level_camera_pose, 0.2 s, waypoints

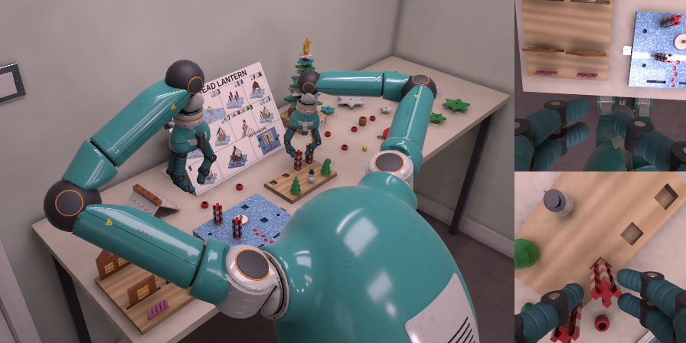R 137 854 1312, -6 100 1, -100 -6 3, 28, tips 0 -23 146, 12 22 147, -12 22 147. L -133 631 853, 0 100 0, 72 0 69, 17, tips 0 17 145, 12 -17 147, -12 -17 147. Base. Camera 937, 0 58 82, 100 0 0
R534713578494600501400494503028t500500500i500500500m500500500 L467658463500600500572500569017t500500500i500500500m500500500 B500500500

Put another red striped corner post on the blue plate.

R534715578494600501400494503028t500501500 L467658463500600500572500570017t500501500
